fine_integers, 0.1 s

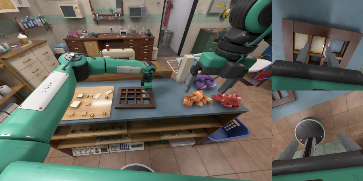R 386 -219 314, 0 0 -100, 0 -100 0, 110. L 629 -42 44, 0 0 -100, -100 -7 0, 45. Base. Camera 139 4 530, 72 5 -69, 6 -100 0
38551,-21914,31446,-31411,0,41,11000,62894,-4151,4385,22922,-21428,-14,4451,0,0,0

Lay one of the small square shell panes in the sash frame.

38461,-21948,31458,-31410,1,34,11000,62713,-3056,5948,22922,-21432,-42,4451,-3,9,-3
